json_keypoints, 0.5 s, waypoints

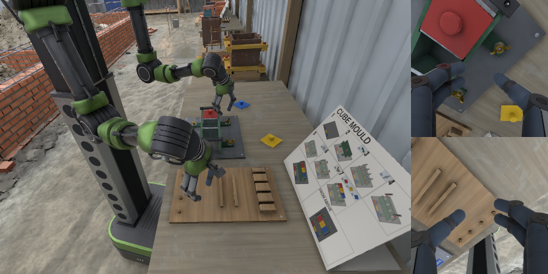R 494 -323 1013, 0 0 -100, -42 -91 0, 39, tips 0 -29 145, 12 28 147, -12 28 146. L 454 188 973, -2 -5 -100, 68 73 -5, 38, tips 0 28 145, 12 -27 146, -12 -27 146. Base. Camera 638 -702 1500, -25 76 -60, 96 27 -6
{"right": {"points": [493.0, -322.8, 1133.3, 506.0, -295.8, 1013.4, 481.1, -349.7, 1013.3], "thumb": [0.0, -28.5, 145.3], "index": [11.5, 28.1, 146.9], "middle": [-11.5, 27.7, 146.5]}, "left": {"points": [456.3, 193.3, 1093.2, 473.3, 208.7, 972.0, 434.3, 166.6, 974.8], "thumb": [0.0, 27.8, 145.2], "index": [11.5, -26.7, 146.0], "middle": [-11.5, -26.9, 146.5]}, "base": [0.0, 0.0, 0.000]}

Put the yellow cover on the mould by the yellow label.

{"right": {"points": [493.2, -322.9, 1133.2, 506.1, -295.9, 1013.3, 481.3, -349.6, 1013.1], "thumb": [0.0, -28.1, 145.2], "index": [11.5, 28.8, 146.6], "middle": [-11.5, 27.8, 146.4]}, "left": {"points": [659.5, 149.7, 1037.0, 685.1, 156.9, 916.5, 629.4, 141.2, 917.6], "thumb": [0.0, 27.9, 145.2], "index": [11.5, -27.0, 146.0], "middle": [-11.5, -27.1, 146.2]}, "base": [-0.1, -0.1, 0.000]}
